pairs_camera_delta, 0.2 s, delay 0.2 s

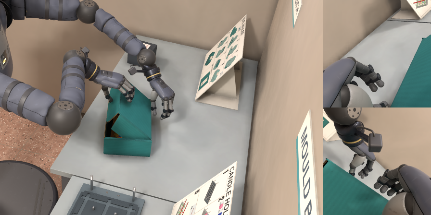R -152 -38 1483, 21 76 62, 98 -18 -11, 56, tips 15 11 124, 21 82 125, 4 82 125, -13 83 122, -27 85 109. L -10 26 1581, -13 90 41, -79 -34 51, 25, tips 16 -27 124, 24 -67 125, 6 -67 126, -10 -41 66, -21 -39 60. Base. Camera 1838, 11 -78 -62

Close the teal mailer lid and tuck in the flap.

R: position x=+8 y=+31 z=+24 rotation rx=-0.2 ry=+4.2 rz=-4.8 grip=+1 thumb thumb_x=+0 thumb_y=+0 thumb_z=+0 index index_x=+0 index_y=+0 index_z=+0 middle middle_x=+0 middle_y=+0 middle_z=+0 ring ring_x=+0 ring_y=+0 ring_z=+0 little little_x=+0 little_y=-1 little_z=+0 | L: position x=+1 y=+0 z=+0 grip=+1 thumb thumb_x=+0 thumb_y=+0 thumb_z=+1 index index_x=+0 index_y=-1 index_z=+0 little little_x=+0 little_y=+0 little_z=+0 | base forward=+0 left=+0 turn_left=+0.0
